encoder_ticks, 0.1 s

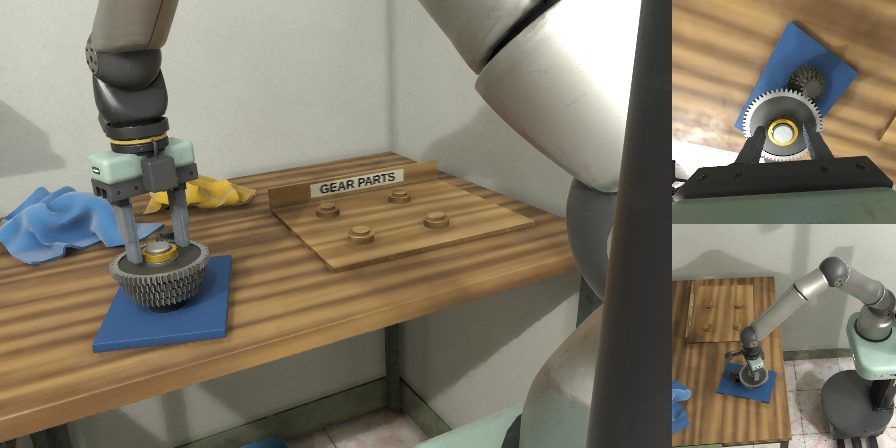R joints -24 39 -6 92 4 49 -3, 571 191 94, 0 0 -100, 34 -94 0, 53. Torso joints 485. Base. Camera -121 258 357, 85 -38 -35, -42 -90 -5
1778,2495,1985,3096,2097,2604,2012,53,485,0,0,2048

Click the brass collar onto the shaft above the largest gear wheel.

1776,2492,1985,3096,2096,2607,2014,53,485,0,0,2048
